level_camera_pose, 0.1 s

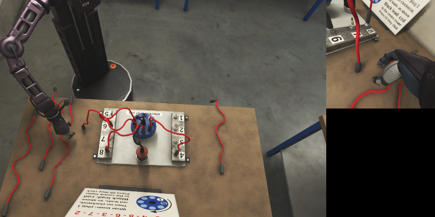R -368 1189 447, 16 96 22, 36 16 -92, 33, tips 13 17 105, 20 62 105, 5 63 105, -8 33 56, -18 33 50. Base. Camera 2069, 7 90 44, 100 -8 0
R408797362516596522536516408033t500500500i500500500m500500500r500500500l500500500 B500500500

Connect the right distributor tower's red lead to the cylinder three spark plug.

R410799363515596523540516410033
